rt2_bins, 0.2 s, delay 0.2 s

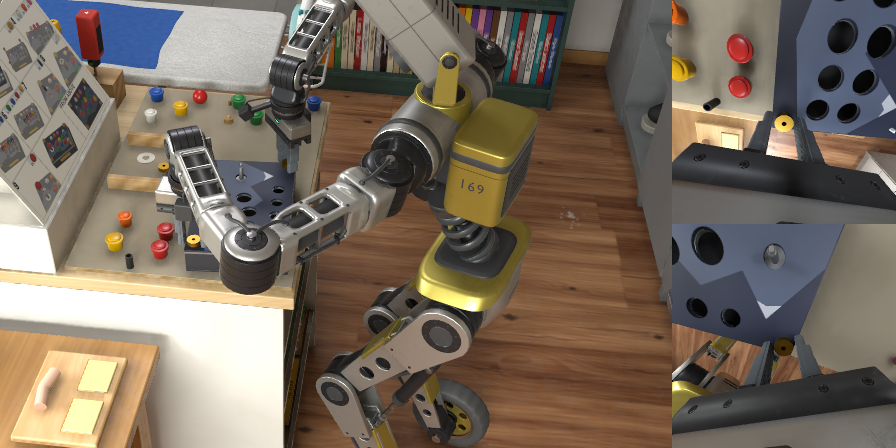R 337 45 940, 0 0 -100, 85 -53 0, 31. L 366 338 941, 0 0 -100, -94 -34 0, 31. Base. Camera -426 1359 2071, 34 -68 -65, -88 -47 4

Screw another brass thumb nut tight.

0 128 128 128 128 128 214 184 128 128 128 128 128 214 184 128 128 128
